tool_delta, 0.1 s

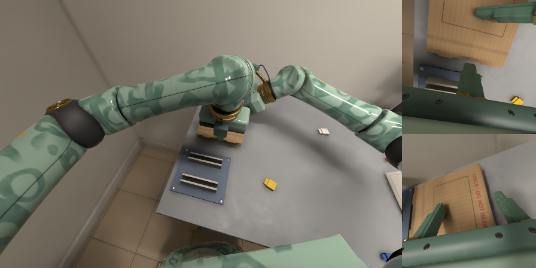R 100 385 395, -76 64 10, 25 15 96, 90. L 59 362 261, 5 99 13, 97 -1 -26, 0. Base. Head -9 53. Camera 427, 0 80 60, 100 0 0

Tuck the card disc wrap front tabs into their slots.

R500500501500500500499 L505500513500499500500 B500500500
